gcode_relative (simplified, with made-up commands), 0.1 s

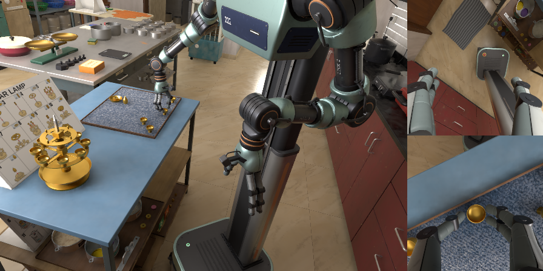R 130 -582 829, -10 19 -98, 87 48 0, 37, tips 0 -27 146, 12 26 147, -12 27 146. L 203 236 1016, 1 0 -100, -1 -100 0, 126, tips 0 75 145, 12 -74 147, -12 -74 147. Base. Camera 571 646 1526, -41 -73 -55, -90 43 10

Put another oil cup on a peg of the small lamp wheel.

T1 G91 G1 X0.0 Y0.3 Z-1.7 A0.0 B0.0 C0.0 S26.9
T1 M100 (thumb) 0.0 1.5 0.0
T1 M100 (index) 0.0 -1.2 0.0
T1 M100 (middle) 0.0 -1.0 0.0
